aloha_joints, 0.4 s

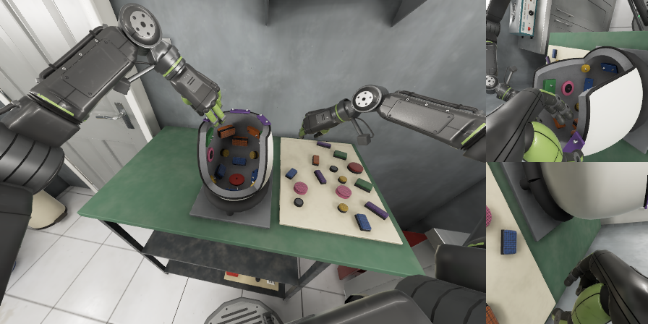R joints 120 72 -118 92 111 -49 -74, 549 -396 161, 51 -27 -82, 28 95 -13, 21, tips 15 22 124, 15 73 125, 6 44 74, -10 40 66, -22 39 59. L joints 100 11 -67 61 109 -89 -94, 548 -32 286, 49 -22 -84, 70 67 23, 44, tips 15 -17 124, 24 -76 125, 7 -77 125, -10 -41 66, -21 -39 59. Torso joints 440. Base. Camera 104 -22 510, 71 -18 -68, -24 -97 0
[1.740, 0.199, -1.165, 1.067, 1.909, -1.548, -1.632, 0.46, 0.015, -0.017, 0.124, 0.024, -0.076, 0.125, 0.007, -0.077, 0.125, -0.010, -0.041, 0.066, -0.021, -0.039, 0.059, 2.094, 1.257, -2.067, 1.611, 1.941, -0.847, -1.292, 0.22, 0.015, 0.022, 0.124, 0.015, 0.073, 0.125, 0.006, 0.044, 0.074, -0.010, 0.040, 0.066, -0.022, 0.039, 0.059, 0.440, 0.000, 0.000, 0.000]

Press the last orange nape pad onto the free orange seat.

[1.828, 0.209, -1.257, 1.131, 1.919, -1.552, -1.165, 0.46, 0.015, -0.017, 0.124, 0.024, -0.076, 0.125, 0.007, -0.077, 0.125, -0.010, -0.041, 0.066, -0.021, -0.039, 0.059, 1.952, 1.300, -2.137, 1.461, 2.089, -0.679, -1.318, 0.22, 0.015, 0.021, 0.125, 0.015, 0.073, 0.125, 0.006, 0.044, 0.074, -0.010, 0.040, 0.065, -0.021, 0.039, 0.059, 0.439, 0.000, 0.000, 0.000]
